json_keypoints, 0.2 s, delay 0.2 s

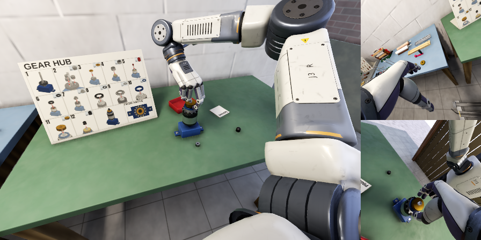R 454 -332 1004, 0 0 -100, -100 -6 0, 43, tips 15 18 124, 24 76 126, 6 76 125, -10 41 62, -22 39 57. L 376 500 1089, 0 0 -100, -100 0 0, 96, tips 15 12 123, 21 -106 124, 4 -106 125, -13 -107 122, -28 -104 102. Base. Head -36 41. Camera 119 -48 1293, 62 -44 -65, -58 -81 0
{"right": {"points": [454.3, -331.6, 1124.2, 485.9, -330.4, 1004.1, 422.5, -334.1, 1004.2], "thumb": [15.1, 17.7, 124.2], "index": [24.1, 76.2, 125.6], "middle": [6.4, 76.2, 125.4], "ring": [-9.7, 41.0, 62.1], "little": [-21.7, 39.0, 56.6]}, "left": {"points": [375.5, 500.3, 1209.1, 317.5, 500.2, 1089.1, 433.5, 500.1, 1089.1], "thumb": [15.0, 12.0, 123.1], "index": [21.1, -105.7, 124.2], "middle": [4.0, -106.2, 125.3], "ring": [-12.6, -106.9, 121.5], "little": [-28.2, -104.4, 102.2]}, "base": [0.0, 0.0, 0.000], "head": [-0.620, 0.711]}

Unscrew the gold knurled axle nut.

{"right": {"points": [454.2, -333.0, 1123.1, 477.5, -355.4, 1003.2, 430.8, -311.8, 1003.0], "thumb": [14.5, 17.5, 124.2], "index": [24.2, 76.9, 125.7], "middle": [6.3, 76.3, 125.4], "ring": [-9.7, 40.8, 65.4], "little": [-21.5, 39.0, 59.0]}, "left": {"points": [375.5, 499.5, 1209.6, 317.6, 499.5, 1089.5, 433.6, 499.4, 1089.6]}}
